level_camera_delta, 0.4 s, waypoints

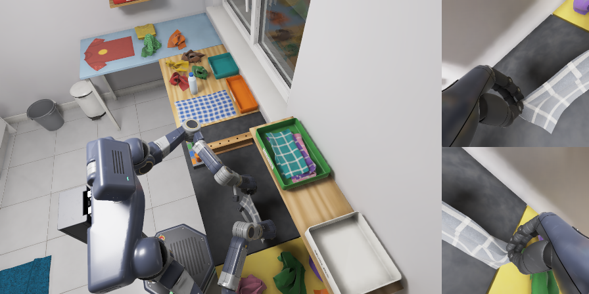R 132 1187 334, 0 100 1, 94 0 35, 0, tips 16 44 122, 23 51 123, 6 55 124, -10 43 56, -22 42 51. L 72 1188 530, 0 100 0, -98 0 -21, 0, tips 17 -45 121, 23 -58 125, 5 -54 123, -10 -43 56, -22 -42 51. Base. Camera 1338, -5 82 57, 100 6 0

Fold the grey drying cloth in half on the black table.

R456495489495500514500t501513494i499496498m499492496r500500500l500500500 L456495489495500514500t500488495i498510496m500506497r500500500l501500501 B500500500
